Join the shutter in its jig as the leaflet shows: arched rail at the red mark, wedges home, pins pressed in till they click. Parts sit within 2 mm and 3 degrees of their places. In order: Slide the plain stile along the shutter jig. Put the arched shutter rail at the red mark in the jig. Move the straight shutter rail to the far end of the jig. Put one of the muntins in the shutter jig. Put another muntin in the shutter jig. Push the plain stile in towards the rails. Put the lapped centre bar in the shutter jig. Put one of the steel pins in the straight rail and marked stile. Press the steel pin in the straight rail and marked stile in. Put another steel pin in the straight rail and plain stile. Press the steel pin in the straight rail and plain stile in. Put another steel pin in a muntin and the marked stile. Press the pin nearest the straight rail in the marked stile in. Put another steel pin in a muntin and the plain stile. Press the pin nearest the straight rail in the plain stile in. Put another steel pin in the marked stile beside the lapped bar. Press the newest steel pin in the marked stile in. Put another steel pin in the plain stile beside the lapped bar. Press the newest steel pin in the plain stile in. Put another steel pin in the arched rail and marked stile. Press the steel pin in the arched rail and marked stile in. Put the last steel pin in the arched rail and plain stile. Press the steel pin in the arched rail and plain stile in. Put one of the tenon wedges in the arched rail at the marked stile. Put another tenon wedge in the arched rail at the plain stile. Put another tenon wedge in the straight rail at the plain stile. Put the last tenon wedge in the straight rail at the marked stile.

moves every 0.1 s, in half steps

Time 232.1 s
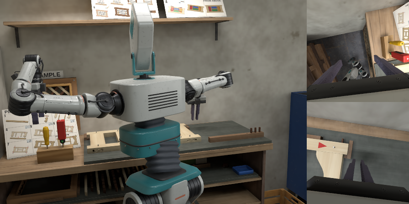C511 R569629765495598521598500521020e599550684 L365578591500600500483500598128e377544524

R605500428490500498500e532436436
R605502428492500498500
R605502428492500500500
R606502426490500498500
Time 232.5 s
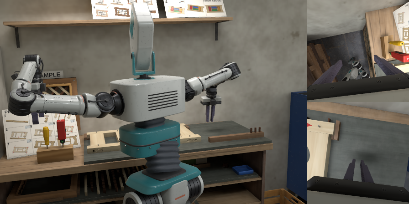C511 R592629749496599516598500521020e605537670 L365578591500600500483500599128e377544524

R605502428490500498500
R605500428490500498500
R605500428490498498500e513492454
R605502428492498498500
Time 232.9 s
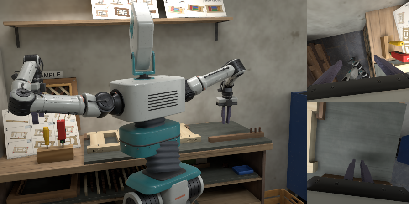C511 R616629733497600510598500522020e608532659 L365578591500600500483500598128e377544524

R605502428492500498500
R603500430491500496500
R591500435493500496500
R581502445494500499500
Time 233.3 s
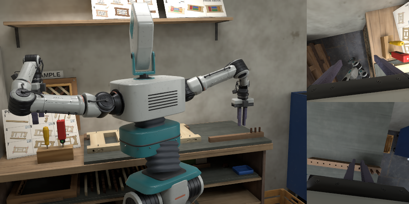C511 R637629718499600505598500522020e610533652 L365578591500600500483500599128e377544524

R566504454494500499500
R551504465494500499500
R532502477e503512495
R519502488499500498500
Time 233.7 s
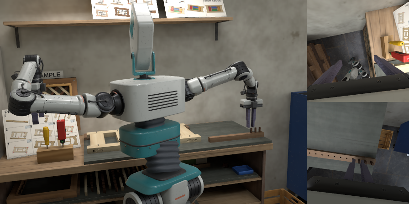C511 R647630712499600502598501522020e611535651 L365578591500600500483500599128e377544524

R510502494
hold
hold
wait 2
R500510502
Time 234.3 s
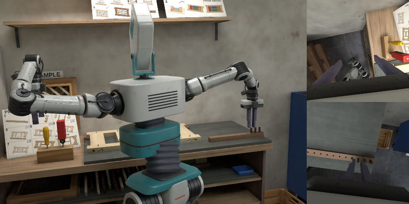C511 R648630711500600501598500522020e611536650 L365578591500600500483500599128e377544524

R501518504498500500500
R501520504
R502516500
R500508500
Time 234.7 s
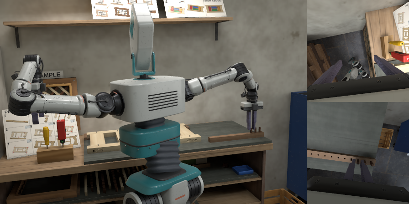C511 R648634712500600500598500522020e611537652 L365578591500600500483500599128e377544524

hold
hold
R500500500500500500479
hold
hold
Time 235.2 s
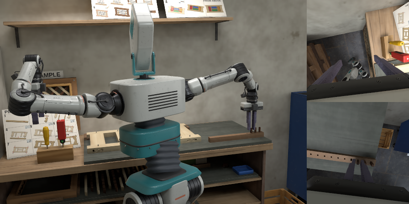C511 R648634712500600501598500522020e611538652 L365578591500600500483500599128e377544524

hold
hold
hold
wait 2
R500490500
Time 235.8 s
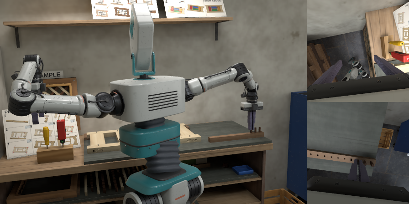C511 R648634712500600501598500522006e611538652 L365578591500600500483500599128e377544524

R500476500
R500462500
R498454500
R489460502
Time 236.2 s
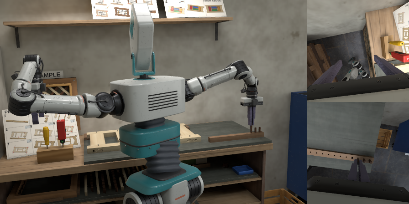C511 R647626712500600501598499522006e610534651 L365578591500600500483500598128e377544524

R478476507
R460494513
R447510516
R456522512
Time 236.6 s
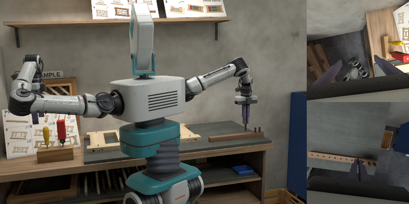C511 R638625714501600500598499522006e609530650 L365578591500600500483500598128e377544524

R474528504498500501500
R492526484494500501500
R505520462488500499500e501502494
R513524445481500495500
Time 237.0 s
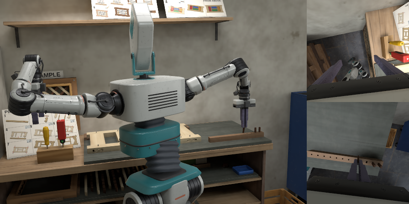C511 R637630710501600495598500522007e609531651 L364578591500600500483500598128e377544524

R514532442475500494500
R511538453475500494500
R508538465477500494500
R506530477481500495500
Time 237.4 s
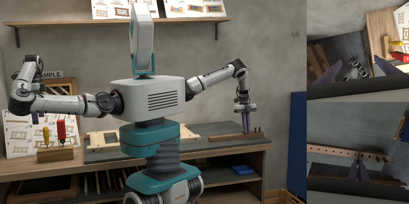C511 R639637702505598480598500522007e609532656 L365578591500600500483500598128e377544524

R504520482486500497500
R505512489
hold
hold
hold
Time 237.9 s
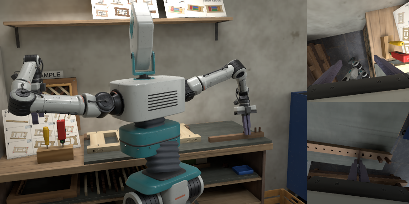C511 R639639700505597476598500522006e609534659 L364578591500600500483500599128e377544524

R500492498
R493482496
R469474493
R440474486
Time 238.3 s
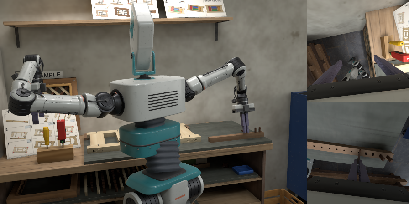C511 R634635699506597476598499522006e608531657 L365578591500600500483500599128e377544524

R412480479501500502500e492462465
R391490474501500502500e490462465
R379496474503500503500e488464473
R377500471e488468481
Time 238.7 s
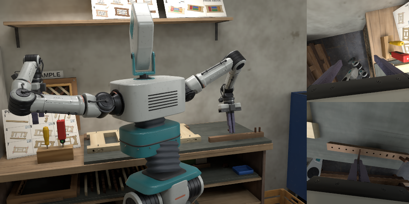C511 R610633693506597478597499523006e605521650 L365578591500600500483500599128e377544524

R377502471501500502500e490478489
R377502471501500502500
R379502472503502503500
R383504473503502503500
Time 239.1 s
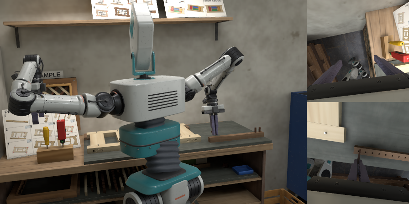C511 R584633687505598480598499522006e603516650 L365578591500600500483500599128e377544524

R397506476
R412510479501500502500
R429516485e503518531
R445524489501500502500e506526534
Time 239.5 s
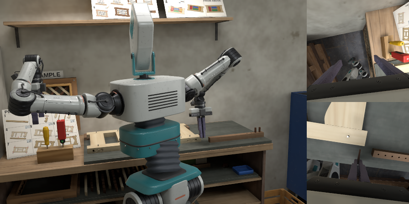C511 R566636683505598481597500522006e602518656 L365578591500600500483500598128e377544524

R467534492
R486542497
R498536500
R500522500
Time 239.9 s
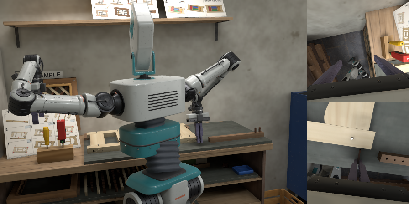C511 R563644682504598481598500522006e602523664 L365578591500600500483500599128e377544524

R500510500
hold
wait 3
R500500502
R501500506502500500500
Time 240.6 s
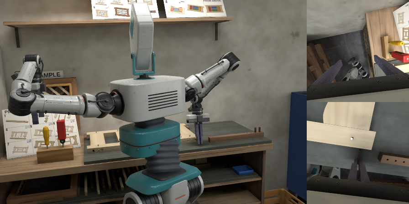C511 R563644682504598481598500522006e602524665 L365578591500600500483500599128e377544524

R500502510
R497502512502500500500
R497500512
R498500510
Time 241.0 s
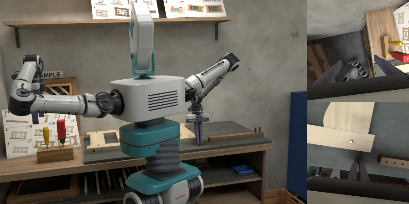C511 R562645684504598483598500522006e602524665 L365578591500600500483500599128e377544524

R498500510
R497500512
R497500512
R495500511
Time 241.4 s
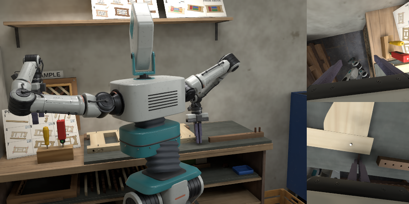C511 R562644687504598483598500522006e603526666 L365578591500600500483500599128e377544524

R498500510
R498500510
R497502514
R496500516
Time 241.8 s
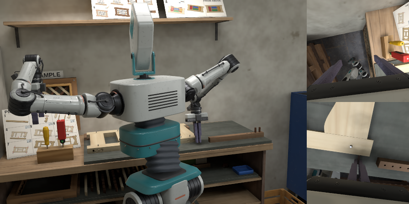C511 R561644688504598482598500522006e603527668 L365578591500600500483500599128e377544524

R496500518500500500500
R495502519
R497502520
R497502520
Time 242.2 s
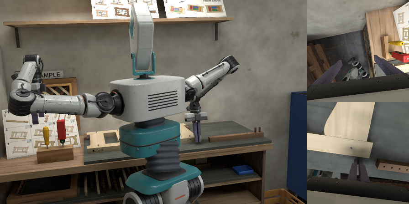C511 R561644690504598480598500522006e603528669 L365578590500600500483500599128e377544524

R496502524
R494502525504500501500
R494502525504500501500
R498502518
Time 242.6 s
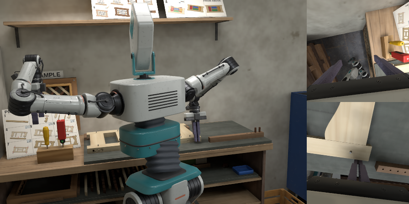C511 R560644693505598480598500522006e602530671 L365578591500600500483500598128e377544524

R498502516502500500500
R498502516
R498502518
hold
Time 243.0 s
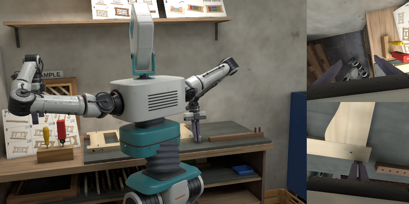C511 R560644693505598478598500522006e602531672 L365578590500600500483500599128e377544524

R500502502502500500500
hold
hold
hold
hold
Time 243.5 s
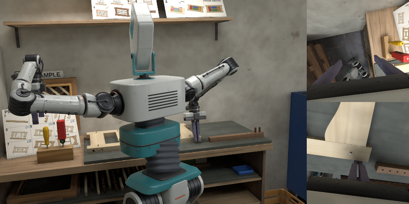C511 R560644693505598479598500522006e602531671 L365578591500600500483500599128e377544524

hold
hold
R500500502500500500514
hold
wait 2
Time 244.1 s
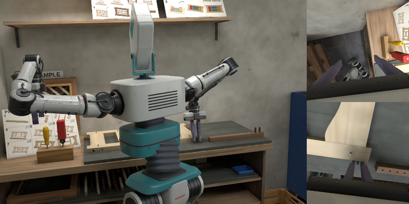C511 R560644694505598479598500522020e602531671 L365578591500600500483500598128e377544524

hold
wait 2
R500488500
R502474500
R506456501
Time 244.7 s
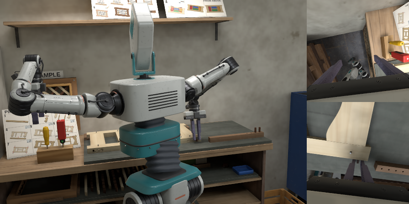C511 R560641694505598479598500522020e603529670 L365578591500600500483500599128e377544524

R514442503
R545444509502500500500
R576456516504500501500
R602474522506500501500
